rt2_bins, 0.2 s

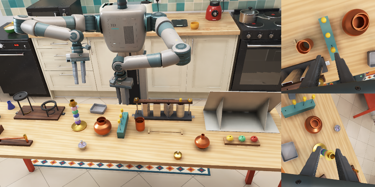R 533 -198 319, 42 4 -91, 77 -54 33, 39. L 542 49 182, 0 0 -100, -16 -99 0, 36. Base. Camera 1675 326 1049, -81 -12 -57, -11 99 -6

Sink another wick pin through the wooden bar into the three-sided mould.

0 128 128 128 128 128 128 177 130 122 116 128 128 128 184 128 128 128
